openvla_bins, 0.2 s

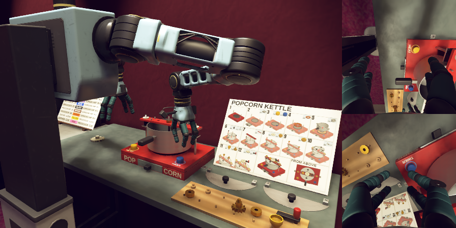R 50 97 925, 6 96 26, -46 -20 87, 34, tips 19 -25 131, 19 25 131, -19 25 131, -19 -25 131. L -218 -2 1025, 1 97 25, 58 -21 79, 112, tips 19 66 131, 19 -66 131, -19 -66 131, -19 66 131. Base. Camera 1301, -1 -97 -25

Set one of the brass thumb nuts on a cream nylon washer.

135 152 101 130 147 130 80 128 128 128 128 128 128 128 128 128 128 128 128 128 128 128 128 128 128 255 128 128 128 128 128 128 128 128 128 128 128 128 128 128 128
